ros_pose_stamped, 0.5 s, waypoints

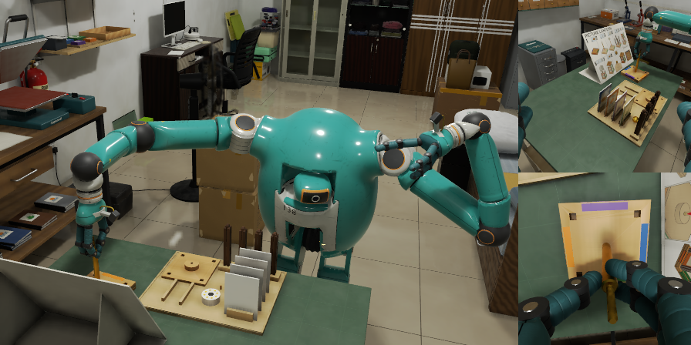R 548 -462 144, 1 1 -100, 100 -5 1, 3, tips 0 -10 146, 12 9 147, -12 12 147. L 279 247 414, 59 -75 -29, -78 -62 3, 126, tips 0 75 145, 12 -74 147, -12 -74 147. Base. Camera 1492 263 873, -88 -27 -40, -31 95 4
right_pose: {position: {x: 0.5478, y: -0.4616, z: 0.1442}, orientation: {x: 0.726, y: 0.688, z: 0.008, w: 0.002}}
right_gripper: {position: 0.0035}
right_thumb: {thumb_x: 0.0000, thumb_y: -0.0103, thumb_z: 0.1456}
right_index: {index_x: 0.0115, index_y: 0.0086, index_z: 0.1469}
right_middle: {middle_x: -0.0115, middle_y: 0.0119, middle_z: 0.1469}
left_pose: {position: {x: 0.2790, y: 0.2471, z: 0.4143}, orientation: {x: 0.726, y: -0.343, z: 0.532, w: 0.269}}
left_gripper: {position: 0.1261}
left_thumb: {thumb_x: 0.0000, thumb_y: 0.0751, thumb_z: 0.1454}
left_index: {index_x: 0.0115, index_y: -0.0741, index_z: 0.1465}
left_middle: {middle_x: -0.0115, middle_y: -0.0741, middle_z: 0.1465}
base: {forward: 0.0000, left: 0.0000, turn_left: 0.000}

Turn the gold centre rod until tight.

right_pose: {position: {x: 0.5476, y: -0.4618, z: 0.1437}, orientation: {x: 0.726, y: 0.688, z: 0.008, w: 0.001}}
right_gripper: {position: 0.0232}
right_thumb: {thumb_x: 0.0000, thumb_y: -0.0196, thumb_z: 0.1456}
right_index: {index_x: 0.0115, index_y: 0.0211, index_z: 0.1467}
right_middle: {middle_x: -0.0115, middle_y: 0.0203, middle_z: 0.1470}
left_pose: {position: {x: 0.2791, y: 0.2469, z: 0.4142}, orientation: {x: 0.726, y: -0.343, z: 0.532, w: 0.269}}
base: {forward: -0.0002, left: -0.0002, turn_left: 0.000}
